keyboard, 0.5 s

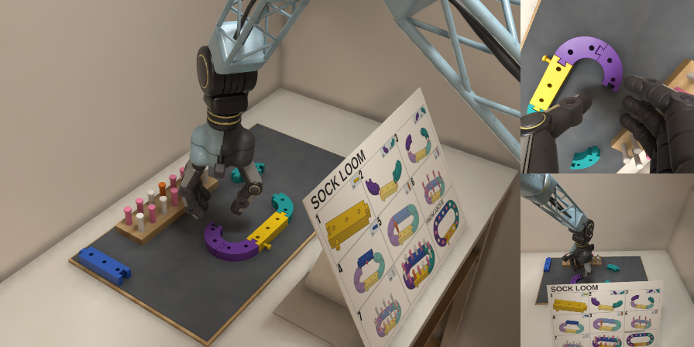R -60 743 921, -6 100 -1, -100 -5 6, 41, tips 0 -33 176, 30 30 178, 0 31 178, -30 30 178. Base. Camera 823, 1 59 81, 100 -2 0

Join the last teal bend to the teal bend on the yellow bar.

> d35 r2 w119 i1 e40 l1 x1
